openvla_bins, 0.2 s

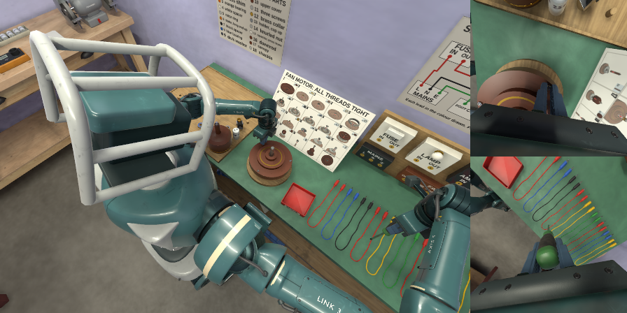R 459 201 629, 3 52 85, 94 -31 16, 29. L 130 -71 1016, 3 52 85, 64 -66 38, 8. Base. Camera 928, -3 -52 -85

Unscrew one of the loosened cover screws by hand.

128 128 128 128 128 128 1 128 128 128 127 123 120 13 128 128 128
